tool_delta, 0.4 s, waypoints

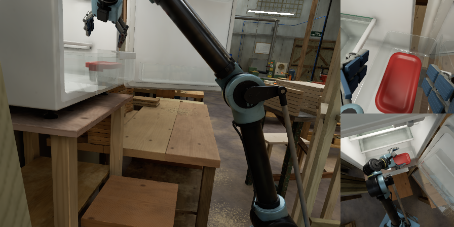R -241 -40 888, -21 68 70, 97 25 4, 104. Camera 1371, 2 25 97, 100 -9 0

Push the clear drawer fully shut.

R514541459527481514460
